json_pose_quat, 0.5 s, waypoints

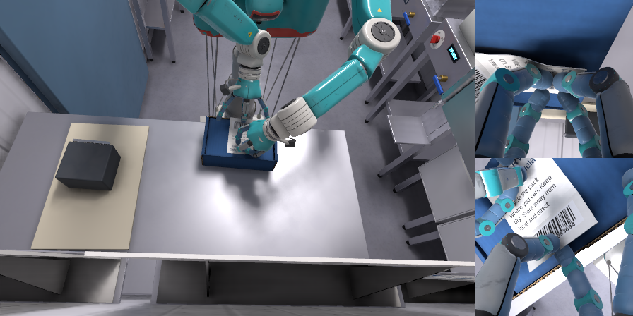R 416 -73 998, 49 -8 -87, -86 13 -50, 0, tips 0 -2 121, 73 0 123, 0 8 123, -72 0 123. L 498 -84 984, -15 -48 -86, 77 50 -41, 9, tips 0 9 120, 11 0 121, 0 -14 123, -14 0 123. Base. Camera 863 -187 1649, -44 11 -89, 9 99 8
{"right": {"position": [0.416, -0.073, 0.998], "rotation": [0.167, -0.631, 0.731, -0.197], "gripper": 0.000, "thumb": [0.000, -0.002, 0.121], "index": [0.073, 0.000, 0.123], "middle": [0.000, 0.008, 0.123], "ring": [-0.072, 0.000, 0.123]}, "left": {"position": [0.498, -0.084, 0.984], "rotation": [0.040, 0.431, 0.864, -0.258], "gripper": 0.009, "thumb": [0.000, 0.009, 0.120], "index": [0.011, 0.000, 0.121], "middle": [0.000, -0.014, 0.123], "ring": [-0.014, 0.000, 0.123]}, "base": [0.000, 0.000, 0.000]}

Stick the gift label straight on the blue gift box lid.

{"right": {"position": [0.417, -0.073, 0.997], "rotation": [0.167, -0.632, 0.731, -0.196], "gripper": 0.007, "thumb": [0.000, -0.008, 0.121], "middle": [0.000, 0.014, 0.123]}, "left": {"position": [0.497, -0.085, 0.976], "rotation": [0.037, 0.431, 0.864, -0.258], "gripper": 0.026, "thumb": [0.000, 0.026, 0.127], "index": [0.021, 0.000, 0.126], "ring": [-0.015, 0.000, 0.123]}, "base": [0.000, 0.000, -0.001]}
